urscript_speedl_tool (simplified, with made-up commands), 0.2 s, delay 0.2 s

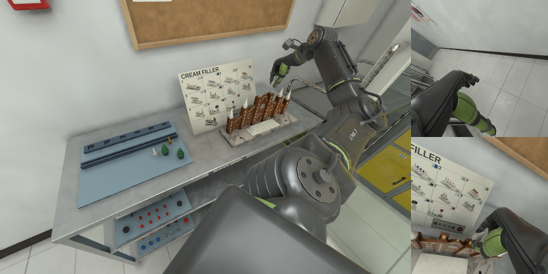R 310 329 666, -15 99 -3, -21 0 98, 6, tips 15 31 124, 16 60 125, 7 45 63, -10 43 56, -22 42 51. L -492 309 -311, -1 100 0, 99 1 -10, 96, tips 15 12 123, 21 -106 124, 4 -106 125, -13 -107 122, -28 -104 102. Base. Head -52 46. Camera 565, 0 72 70, 100 0 0

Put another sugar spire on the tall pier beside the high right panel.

right: speedl(in_tool([-0.003, -0.013, 0.056, 0.00, 0.00, 0.00]), a=5)
right: rq_move(255)
right: set_thumb([0.000, 0.000, 0.000])
right: set_index([0.000, 0.000, 0.000])
right: set_middle([0.000, 0.000, 0.000])
right: set_ring([0.000, 0.000, 0.000])
right: set_little([0.000, 0.000, 0.000])
left: speedl(in_tool([0.000, 0.000, 0.000, 0.00, 0.00, 0.00]), a=5)
left: rq_move(0)
left: set_thumb([0.000, 0.000, 0.000])
left: set_index([0.000, 0.000, 0.000])
left: set_middle([0.000, 0.000, 0.000])
left: set_ring([0.000, 0.000, 0.000])
left: set_little([0.000, 0.000, 0.000])
set_base([0.000, 0.000, 0.00])
set_head([0.00, 0.00])
